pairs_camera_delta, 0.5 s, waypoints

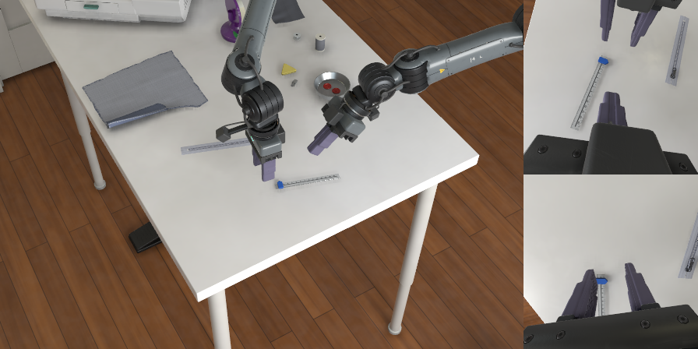R 5 -15 1715, 1 64 77, -38 -71 60, 40. L 123 -59 1735, -62 67 41, -38 -71 60, 0. Base. Camera 1363, -2 -64 -77

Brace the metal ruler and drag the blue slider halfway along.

R: position x=+31 y=+30 z=+23 rotation rx=+0.2 ry=+6.8 rz=+7.1 | L: position x=+39 y=+46 z=+12 rotation rx=-0.1 ry=+6.1 rz=+7.0 grip=+1 | base forward=+0 left=+0 turn_left=+0.0
